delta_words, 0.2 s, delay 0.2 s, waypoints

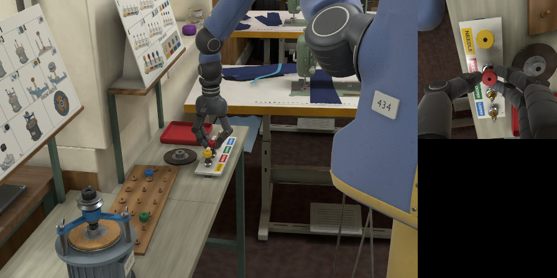R -20 856 1727, 0 100 0, -92 0 39, 17, tips 0 -20 175, 15 21 177, -15 19 177. Base. Camera 936, -2 44 90, 100 4 0

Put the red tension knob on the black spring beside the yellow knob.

R away 2 ccw 4 open 4t500497500i500502500m500502500 B500500500
